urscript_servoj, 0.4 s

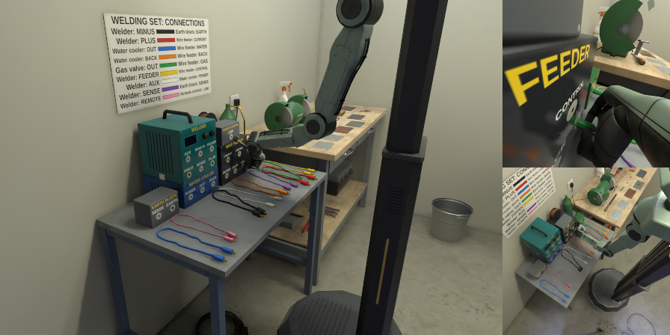R joints 14 10 64 -41 -50 106, 608 -225 830, 43 0 -90, -2 -100 -1, 3, tips 21 41 127, 24 70 131, 8 54 76, -14 51 67. Torso joints 836. Base. Camera -163 1213 1480, 43 -83 -37, -89 -46 0
servoj([0.2396, 0.1786, 1.1221, -0.7178, -0.8785, 1.8552])
rq_move(249)
set_thumb([0.021, 0.041, 0.127])
set_index([0.024, 0.070, 0.131])
set_middle([0.008, 0.054, 0.076])
set_ring([-0.014, 0.051, 0.067])
set_torso([0.836])
set_base([0.000, 0.000, 0.0000])

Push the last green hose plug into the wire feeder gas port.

servoj([0.2411, 0.1725, 1.1315, -0.7137, -0.8783, 1.8459])
rq_move(255)
set_thumb([0.021, 0.040, 0.127])
set_index([0.024, 0.069, 0.131])
set_base([0.000, 0.000, -0.0001])
